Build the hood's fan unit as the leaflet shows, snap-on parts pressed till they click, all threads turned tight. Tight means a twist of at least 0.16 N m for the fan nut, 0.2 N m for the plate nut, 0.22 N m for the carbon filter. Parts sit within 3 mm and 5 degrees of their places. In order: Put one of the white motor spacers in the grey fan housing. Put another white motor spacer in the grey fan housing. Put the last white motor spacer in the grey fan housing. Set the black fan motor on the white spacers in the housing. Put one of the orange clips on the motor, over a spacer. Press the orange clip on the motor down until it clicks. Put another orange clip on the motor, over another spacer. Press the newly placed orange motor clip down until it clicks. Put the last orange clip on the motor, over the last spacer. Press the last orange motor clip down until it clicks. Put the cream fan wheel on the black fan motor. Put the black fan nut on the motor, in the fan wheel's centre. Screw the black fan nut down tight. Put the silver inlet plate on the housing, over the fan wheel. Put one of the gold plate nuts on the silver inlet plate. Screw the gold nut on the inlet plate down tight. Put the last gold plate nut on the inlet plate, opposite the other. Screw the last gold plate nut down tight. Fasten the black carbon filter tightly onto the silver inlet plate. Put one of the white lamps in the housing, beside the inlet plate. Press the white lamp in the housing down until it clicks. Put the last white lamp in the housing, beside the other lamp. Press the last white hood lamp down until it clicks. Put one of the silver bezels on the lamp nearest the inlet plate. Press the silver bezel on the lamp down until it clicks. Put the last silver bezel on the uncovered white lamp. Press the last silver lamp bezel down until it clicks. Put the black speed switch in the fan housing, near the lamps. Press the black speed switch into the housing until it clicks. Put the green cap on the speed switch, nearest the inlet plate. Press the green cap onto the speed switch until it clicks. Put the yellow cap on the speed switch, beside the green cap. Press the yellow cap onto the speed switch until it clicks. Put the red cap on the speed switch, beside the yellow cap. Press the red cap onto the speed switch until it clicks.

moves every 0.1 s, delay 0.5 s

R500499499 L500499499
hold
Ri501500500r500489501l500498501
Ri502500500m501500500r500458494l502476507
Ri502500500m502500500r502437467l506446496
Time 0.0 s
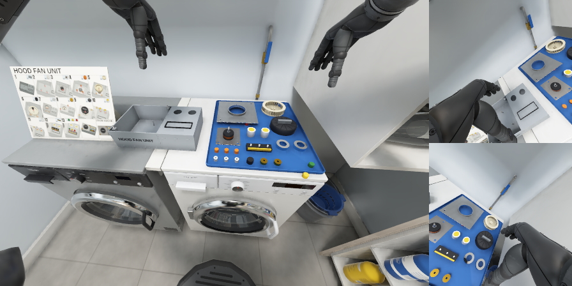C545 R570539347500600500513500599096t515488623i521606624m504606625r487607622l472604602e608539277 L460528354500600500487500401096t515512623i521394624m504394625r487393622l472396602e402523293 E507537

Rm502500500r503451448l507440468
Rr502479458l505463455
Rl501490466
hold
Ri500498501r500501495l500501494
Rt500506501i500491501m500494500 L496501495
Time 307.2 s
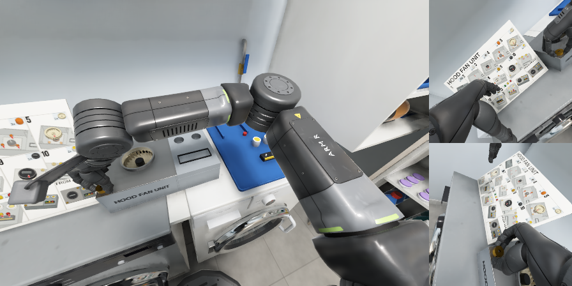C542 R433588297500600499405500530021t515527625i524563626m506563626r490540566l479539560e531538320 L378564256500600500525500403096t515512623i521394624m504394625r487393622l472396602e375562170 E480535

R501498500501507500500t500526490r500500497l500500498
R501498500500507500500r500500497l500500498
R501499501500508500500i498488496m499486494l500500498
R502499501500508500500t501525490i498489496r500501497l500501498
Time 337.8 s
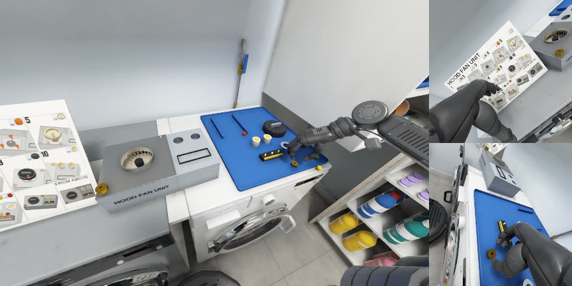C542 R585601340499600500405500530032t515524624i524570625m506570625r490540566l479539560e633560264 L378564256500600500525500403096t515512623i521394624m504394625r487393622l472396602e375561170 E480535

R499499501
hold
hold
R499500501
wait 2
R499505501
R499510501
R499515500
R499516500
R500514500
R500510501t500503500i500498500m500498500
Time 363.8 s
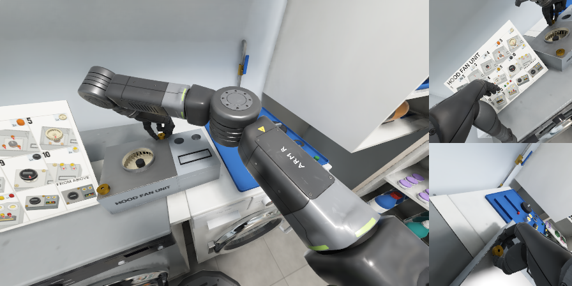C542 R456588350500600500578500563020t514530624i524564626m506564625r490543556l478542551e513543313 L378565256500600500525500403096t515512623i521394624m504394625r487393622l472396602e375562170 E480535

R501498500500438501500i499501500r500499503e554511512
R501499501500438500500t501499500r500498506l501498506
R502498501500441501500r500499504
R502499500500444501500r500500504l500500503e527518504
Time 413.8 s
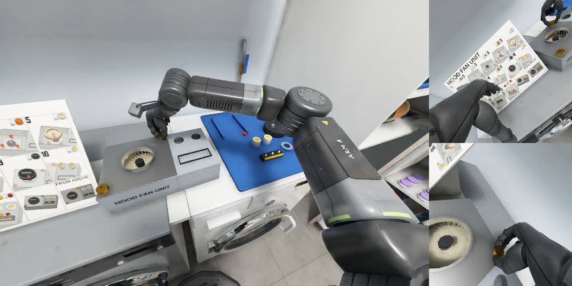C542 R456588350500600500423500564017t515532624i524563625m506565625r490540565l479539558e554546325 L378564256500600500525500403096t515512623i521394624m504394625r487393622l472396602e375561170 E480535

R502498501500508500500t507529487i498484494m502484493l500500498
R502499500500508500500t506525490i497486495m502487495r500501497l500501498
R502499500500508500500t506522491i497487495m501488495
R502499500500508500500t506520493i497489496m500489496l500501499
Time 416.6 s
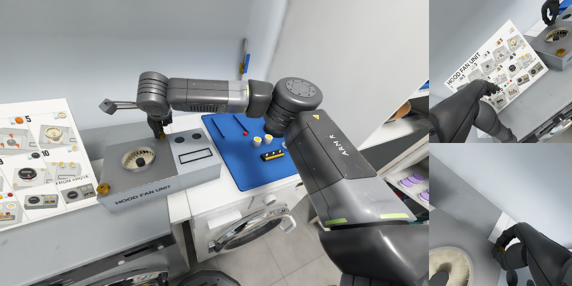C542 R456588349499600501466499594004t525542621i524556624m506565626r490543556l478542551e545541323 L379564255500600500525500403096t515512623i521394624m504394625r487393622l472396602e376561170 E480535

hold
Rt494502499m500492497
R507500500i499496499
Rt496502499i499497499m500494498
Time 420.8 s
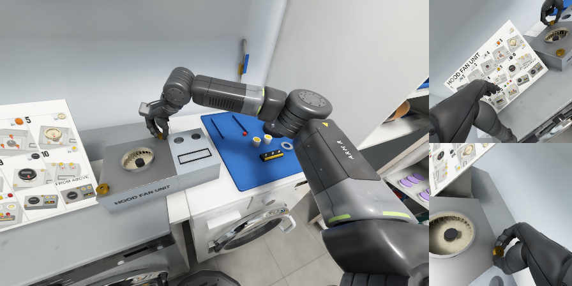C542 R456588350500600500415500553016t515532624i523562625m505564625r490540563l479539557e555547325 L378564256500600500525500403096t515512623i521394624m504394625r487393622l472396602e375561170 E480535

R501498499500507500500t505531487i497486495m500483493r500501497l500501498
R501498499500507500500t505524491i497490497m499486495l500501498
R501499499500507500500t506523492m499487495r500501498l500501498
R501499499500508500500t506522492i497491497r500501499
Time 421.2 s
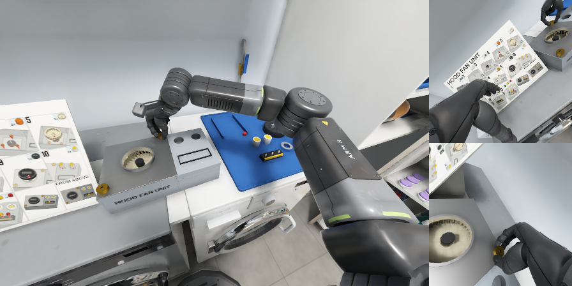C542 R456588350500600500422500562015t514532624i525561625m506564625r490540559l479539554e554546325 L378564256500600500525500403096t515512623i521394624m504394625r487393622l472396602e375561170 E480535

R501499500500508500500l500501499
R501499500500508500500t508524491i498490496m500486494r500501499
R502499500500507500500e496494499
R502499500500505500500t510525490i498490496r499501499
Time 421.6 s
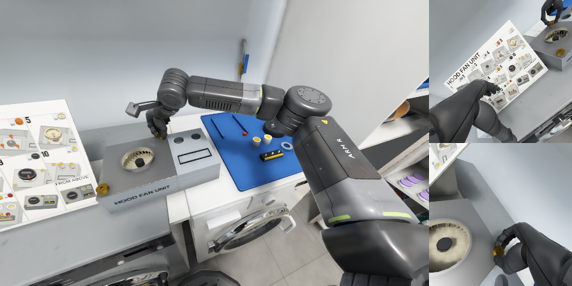C542 R456588350500600500428500569016t512532624i524561625m506564625r490541557l478541552e553545325 L378564256500600500525500403096t515512623i521394624m504394625r487393622l472396602e375561170 E480535

Rt510526490i497490496m499485493
Rt510526489i497489496
Rt511527489m499484493
Ri497488496
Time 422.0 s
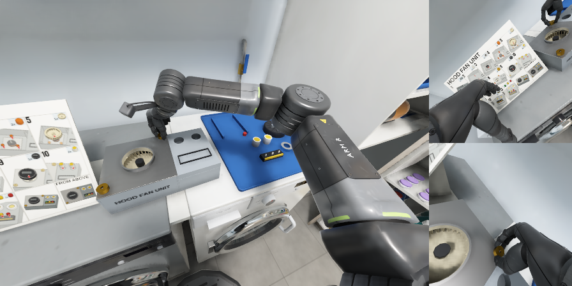C542 R456588350500600500434500575016t511532624i524561625m506564625r490542556l478541551e552544324 L378564256500600500525500403096t515512623i521394624m504394625r487393622l472396602e375561170 E480535

R501499500500502500500t512529488
R501499500500505500500t512528488
R502499500500507500500i497488495
R502499500500508500500t512527489
R502499500500508500500
R502499500500509500500t513526489i497489496
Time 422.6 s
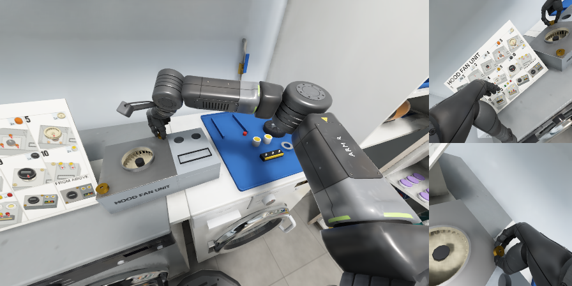C542 R456588350500600500436500576016t511532624i524561625m506564625r489543556l478542551e552543324 L378564256500600500525500403096t515512623i521394624m504394625r487393622l472396602e375561170 E480535

R502499500500509500500t514526489
R502499500500509500500m499484493
R502499501500508500500
R504499501500508500500t495521491i498490496m500484493
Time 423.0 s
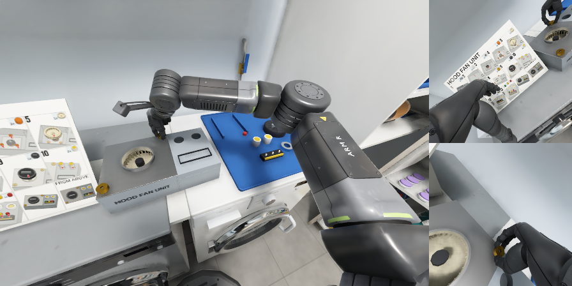C542 R456588350500600500442500582016t511532624i524560624m506565625r489543556l478542551e550542324 L378564256500600500525500403096t515512623i521394624m504394625r487393622l472396602e375561170 E480535

R506498499500508500500t491510496
R506498498500508500500i498489496m500486494
R506499498500507499500t491506498i498490497m500486495
Rt491503499i499492497m500487495
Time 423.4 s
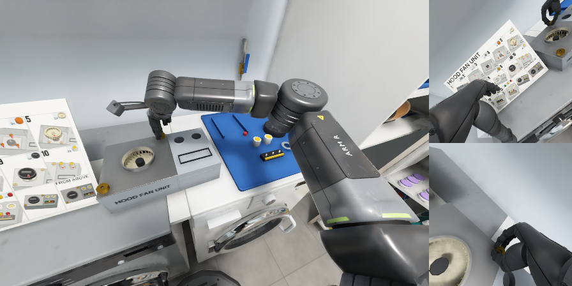C542 R456588350499600500451499587000t528548618i523557624m505563625r489543556l478542551e549541324 L379564256500600500525500403096t515512623i521394624m504394625r487393622l472396602e376561170 E480535

R506499498t490499501i499494498m500490496
Rt489495503i500496499m499492497
Rt489492504i500498500m499493498
Rt491490505i500499500m499494498
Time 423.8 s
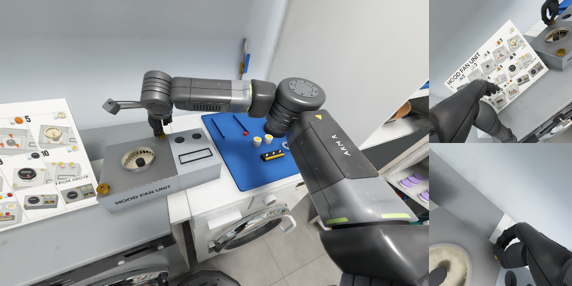C543 R456588350499600500460499592000t527550618i523558624m506562625r489543556l478542551e547541323 L379564255500600500525500403096t515512623i521394624m504394625r487393622l472396602e376561170 E480535

Rt491486505i500501500m500497498r500499502l500500501
Rt490480505i500506500m500502498r500498506l500499503
Rt489476506i500509500m500505499r501497507l501497506
Rt488475506m500505500r500499507l501498506
Rt486477504m500504500
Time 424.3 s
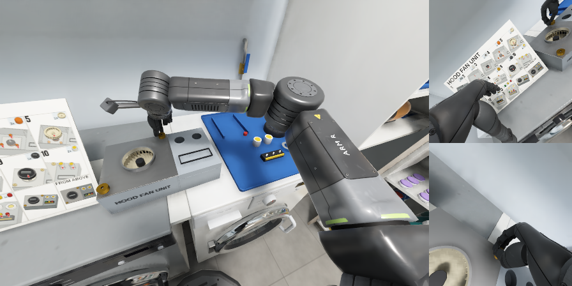C543 R456587350499600501461499592000t528549619i524559625m506563626r490543556l478542551e547540323 L379564255500600500525500403096t515512623i521394624m504394625r487393622l472396602e376561170 E480535

Rt493492500r500500502
Rt499500500m500500499r500500502l500500502
Rm500499500
Rt502503500
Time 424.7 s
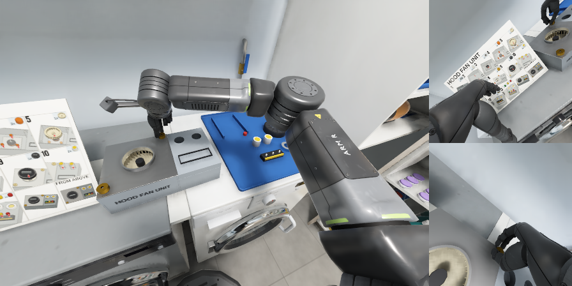C542 R456587350500600500461500592024t520529624i524567625m506568625r490540563l478539557e546541324 L379564256500600500525500403096t515512623i521394624m504394625r487393622l472396602e375561170 E480535

R502498499500499501500l501500500
R502499500500492501500
R502499500500483500500e513501501
R501499500500469500500
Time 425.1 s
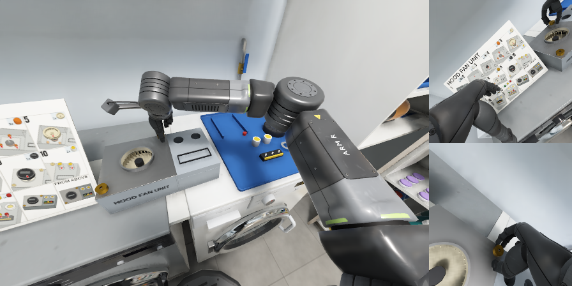C542 R456588350500600500461500592031t514523625i524569625m506569625r490540566l478539560e546541323 L378564256500600500525500403096t515512623i521394624m504394625r487393622l472396602e375561170 E480535

R501498500500461500500
R502499501500470501500
hold
R501499499
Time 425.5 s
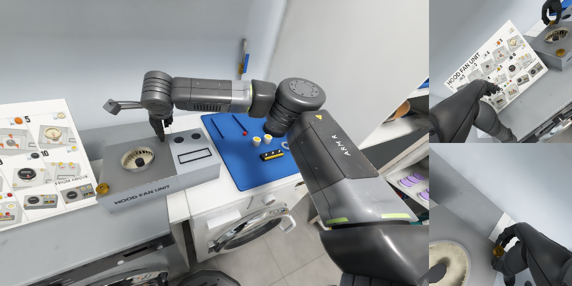C542 R456588350500600500452500588030t515524624i524569625m506569625r490540566l479539560e548541324 L378564256500600500525500403096t515512623i521394624m504394625r487393622l472396602e375561170 E480535

hold
hold
Rt500501500
hold
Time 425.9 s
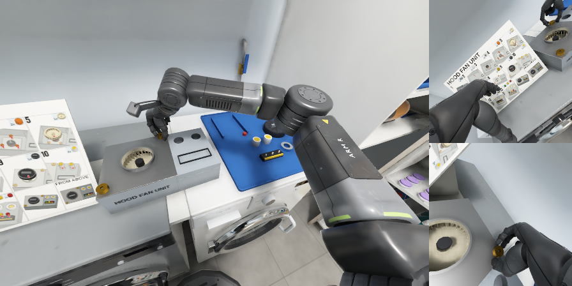C542 R456588350499600500423500564030t515524624i524569625m506569625r490540566l479539560e554545324 L378564256500600500525500403096t515512623i521394624m504394625r487393622l472396602e375561170 E480535

R502500500t500505500i500496500m500495500
R502499499500499500500
R502499499t500505500i500496500m500495500
R501499499500500500500t500504500m500501500
R501499499t500499500i500499500m500499500
Rt501515495i499492498m500491497r500500498l500500499
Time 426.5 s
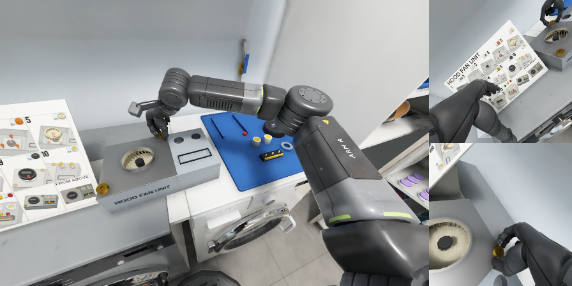C542 R456588350499600500424499564029t515525624i524568625m506569625r490540566l479539560e554545325 L378564256500600500525500403096t515512623i521394624m504394625r487393622l472396602e375561170 E480535

R501499499500502500500t503527489i498486496m499485494r500500497l500500497
R501499499500504500500t503528488i498485495m499485493r500500497l501500497
R501498499500506500500t503528488m499485493r500500497
R501498500500507500500r500500497l501501498
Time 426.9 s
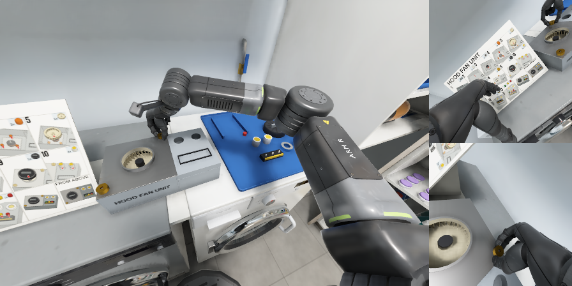C542 R456588350499600500423500564021t515530625i524565625m506566626r490540566l479539560e554545325 L378564256500600500525500403096t515512623i521394624m504394625r487393622l472396602e375561170 E480535

R501498500500508500500t505531486i497484494m500483492r500500497l500500498
R501498500501508500500t506534483i496483493m500482491r500500497l500500498
R501498500500508500500t507537482i496482493m500480491r500501497l500500498
R502498500500508500500t508535483m501481491l500501498
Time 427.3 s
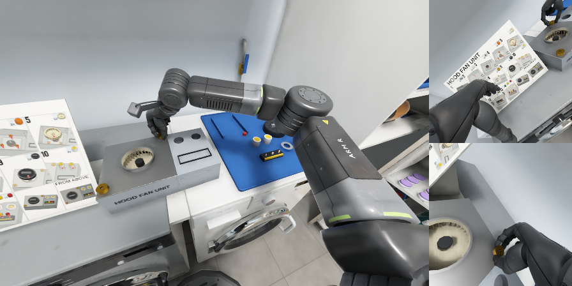C542 R456588350499600500426500568016t514533623i524563625m505564625r490540563l479539557e553545324 L378564256500600500525500403096t515512623i521394624m504394625r487393622l472396602e375561170 E480535

R502498501500508500500t509534484i497483494r500501498l500501498
R502498501500508500500t509531485i497485494m501483492r500501498
R502498500500508500500t509529487i497486494m499484493l500501499e496492498
R502498500500508500500t509527489i497487495m500486494r500501499l500501499
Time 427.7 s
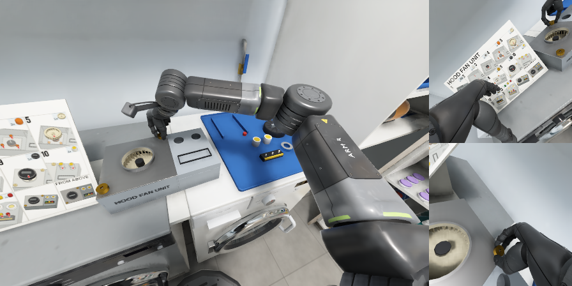C542 R456588350500600500432500574015t512533623i524562625m504564625r490540560l479539554e552544324 L378564256500600500525500403096t515512623i521394624m504394625r487393622l472396602e375561170 E480535

R502498500500508500500t510525490i497488496
R502499500500508500500m500486494r499501499
R501499499500506500500r499501499
R501499499500504500500t509524491m499487495
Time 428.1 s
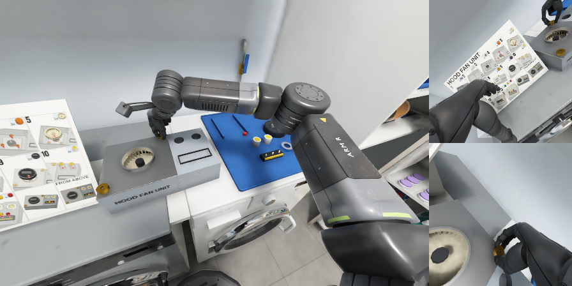C542 R456588350499600500440500580016t511533623i524562625m505564625r490541557l478541552e551543324 L378564256500600500525500403096t515512623i521394624m504394625r487393622l472396602e375561170 E480535

hold
Rt510525490m499487494
hold
hold
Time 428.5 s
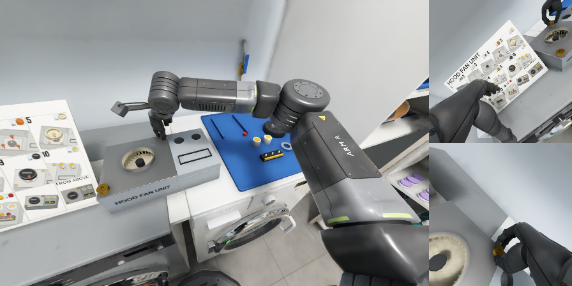C542 R456588350499600500448500586016t512532623i524563625m506564625r490542556l478541551e549541324 L378564256500600500525500403096t515512623i521394624m504394625r487393622l472396602e375561170 E480535

R501498499500503500500t511528489i498485495m500486494
R501498499500505500500t512529487i498484494
R501499499500507500500i497484494m500485493
R501499499500507500500
R500498499500507500500t512529488
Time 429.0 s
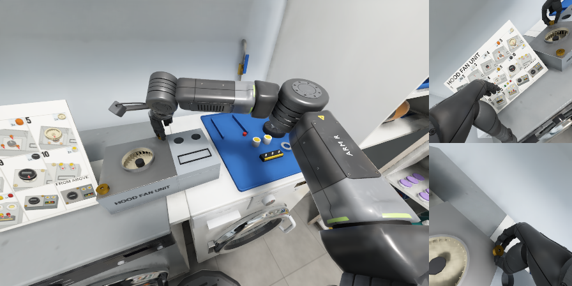C542 R456588350499600500450500587016t512532624i524563625m505563625r490543556l478541551e549541324 L378564256500600500525500403096t515512623i521394624m504394625r487393622l472396602e375561170 E480535

R501498499500507500500
R501499499500507500500
R501499499500507500500t514528488i497485495m499486494
R501498498500505500500
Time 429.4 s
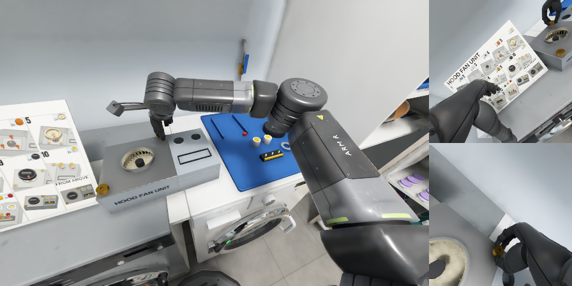C542 R456588350499600500456500590016t512532623i524563625m506563625r490543556l478541551e547541323 L378564256500600500525500403096t515512623i521394624m504394625r487393622l472396602e375562170 E480535

Rt515527489i498485495
Rt514526489m500491496
Rt514525490i497484494
Rt514523491m501493497
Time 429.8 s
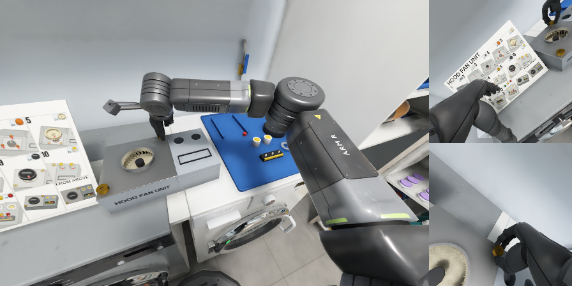C542 R456588350499600500464500593016t511532623i524563625m506563625r490543556l478541551e546540323 L378564256500600500525500403096t515512623i521394624m504394625r487393622l472396602e375562170 E480535

R498499498500502500500t513522492i496485495m501494498
R499499498500504500500
R499499498500506500500t513522491
R499499498500506500500
R499499498500507500500t513522492m500494497
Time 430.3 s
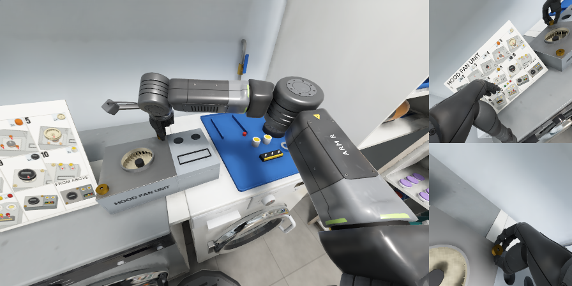C542 R456588350500600500466500594015t513532624i525564626m505560624r490543556l478541551e545540323 L378564256500600500525500403096t515512623i521394624m504394625r487393622l472396602e375562170 E480535

R499499498500507501500t513524491i497484494m500493497
R500499498500507501500t504526490i497483494m500490496
R500499499500507500500t502527489i497482493m500489495
R500499499500505500500t502528488m500488495
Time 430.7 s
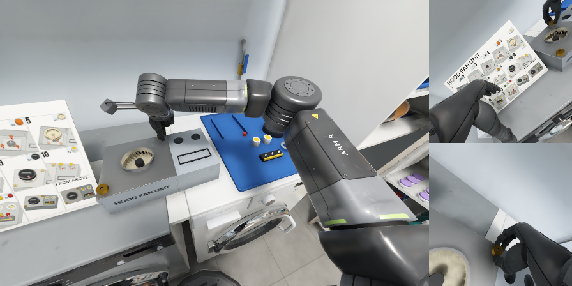C542 R456588350500600500471499596016t514532624i524564626m506561625r490543556l478541551e543540323 L378564256500600500525500403096t515512623i521394624m504394625r487393622l472396602e375562170 E480535

R500499499500503500500
Rt503527488
Rt502527489
hold
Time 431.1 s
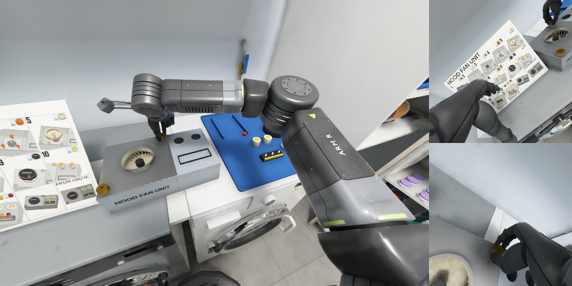C542 R456588350500600501481499598015t521533624i524563625m505562625r490543556l478541551e541540323 L378564256500600500525500403096t515512623i521394624m504394625r487393622l472396602e375562170 E480535

Rt501520492i497487495m500491496
Rt501507498i499496499m500497499
Rt501500500i500501500m500501500
Rt501499500i500501500
Rt500499500i500502500m500502500
Rt500498500i500502500m500502500
Rt500496500i500504500m500504500
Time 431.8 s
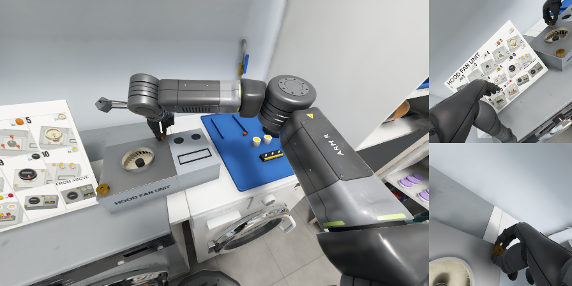C542 R456588350500600501483499598018t520531624i524565626m504563625r490543556l478541551e541540322 L378564256500600500525500403096t515512623i521394624m504394625r487393622l472396602e375562170 E480535

hold
Ri500501500
Rt498499500m501500500r500498503l500499503
Rt497499500m501500500r500498506
Rt497499500i499499500m501500500r500498506l501497504
Rt497499500r500500502l501499504
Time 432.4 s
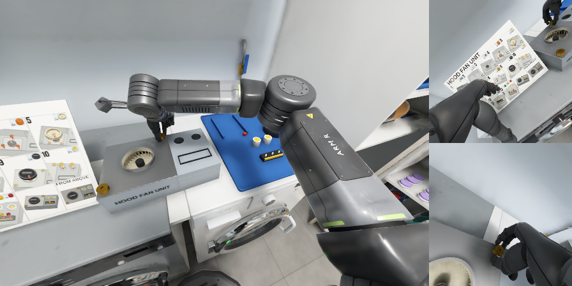C542 R456588350500600501483499598026t520527624i524569626m504567625r490543556l478541551e541540322 L378564256500600500525500403096t515512623i521394624m504394625r487393622l472396602e375561170 E480535

Rr500500502l501499504
Rr500500502l500501503
Rl500500502
Rr500500502
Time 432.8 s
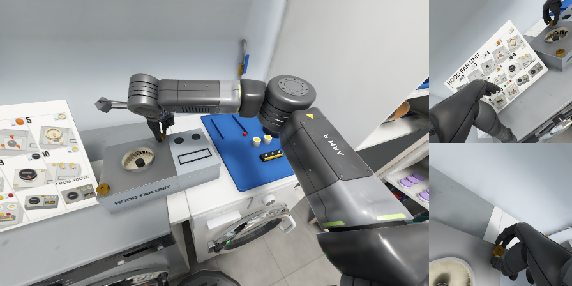C542 R456588350500600501483499598027t517526624i524569626m505568625r490540561l478540554e541540322 L378564256500600500525500403096t515512623i521394624m504394625r487393622l472396602e375561170 E480535

Rr500500502
R501495499l501500501
R501487499
R501481499
R502479499e499489497
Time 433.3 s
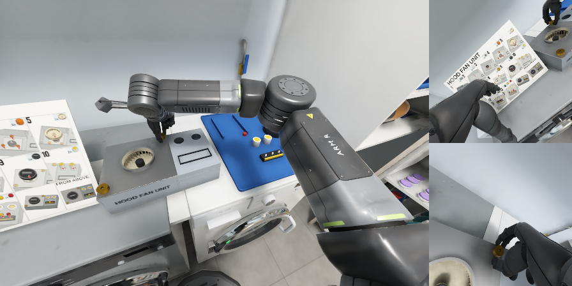C542 R456588350500600501483499599028t515526624i523568626m506568625r490540565l478539559e541540322 L378564256500600500525500403096t515512623i521394624m504394625r487393622l472396602e375561170 E480535

R502484500e499490497
hold
hold
R501500499
hold
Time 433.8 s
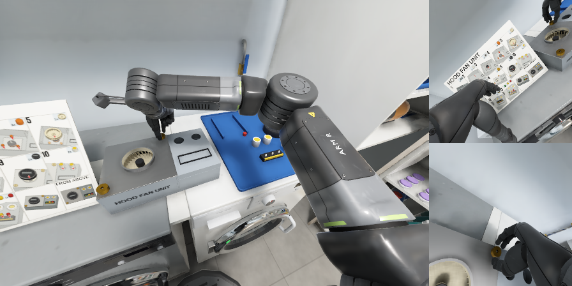C542 R456584350499600501483499599028t515526624i523568626m506568625r490540566l479539560e541537322 L378564256500600500525500403096t515512623i521394624m504394625r487393622l472396602e375562170 E480535

B500500501
B500497510
B499491526
B498485544
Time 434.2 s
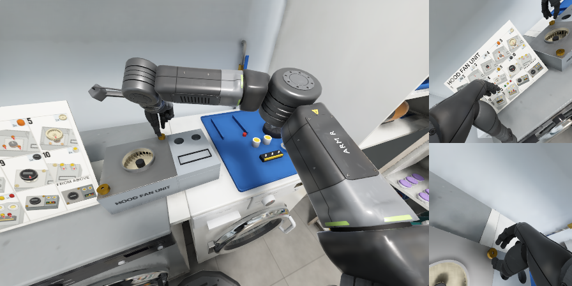C542 R456581350500600501483499599028t515526624i523568626m506568625r490540566l479539560e541536322 L378565256500600500525500403096t515512623i521394624m504394625r487393622l472396602e375562170 E480535

B498481557
B498478566
B498477567
B498479563
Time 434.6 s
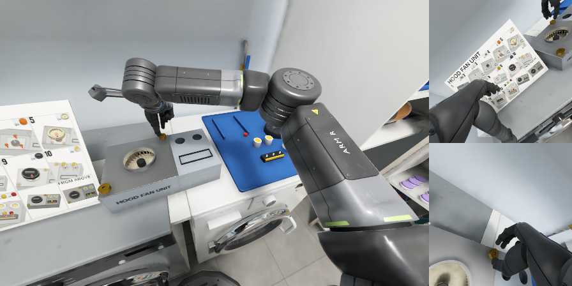C542 R456581350500600501483499598028t515526624i523568626m506568625r490540566l479539560e542536321 L378565256500600500525500403096t515512623i521394624m504394625r487393622l472396602e376562170 E480535

B498482553
B498488538
B499494519
hold
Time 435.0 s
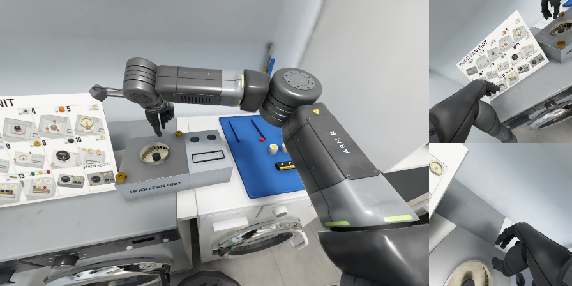C542 R456581350499600501483499598028t515526624i523568626m506568625r490540566l479539560e541536322 L378564256500600500525500403096t515512623i521394624m504394625r487393622l472396602e375562170 E480535

hold
hold
hold
hold
